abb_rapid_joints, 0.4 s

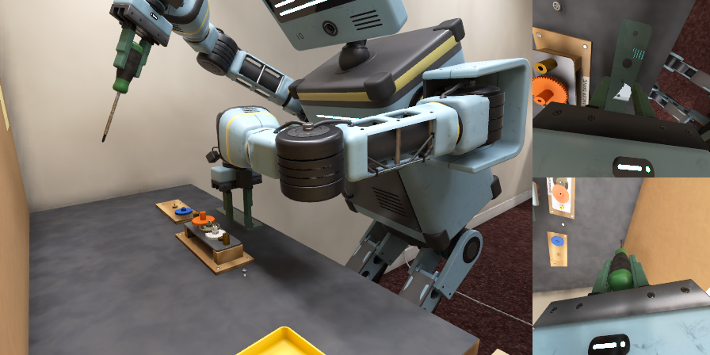R joints 149 18 -83 69 -84 94 -76, 614 -84 376, 40 12 -91, 69 61 39, 29. L joints 112 4 -86 99 -98 95 14, 408 -62 38, 0 1 -100, -99 -17 0, 39. Torso joints 360. Base. Camera 658 641 322, -41 -88 -25, -91 42 -2
T_ROB_R: MoveAbsJ [149.2,18.0,-83.0,68.8,-84.3,93.9,-76.4], vmax, fine, tool0;
T_ROB_R: g_MoveTo 28.8;
T_ROB_L: MoveAbsJ [111.8,3.9,-85.6,99.0,-97.8,95.4,14.4], vmax, fine, tool0;
T_ROB_L: g_MoveTo 39.2;
Set_torso [359.7];
Set_base [0.0,0.0,0.0];

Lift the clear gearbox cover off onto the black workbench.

T_ROB_R: g_MoveTo 0.6;
T_ROB_L: MoveAbsJ [109.6,4.1,-87.7,98.6,-100.4,93.3,13.8], vmax, fine, tool0;
T_ROB_L: g_MoveTo 0.0;
Set_base [-0.2,-0.1,0.0];
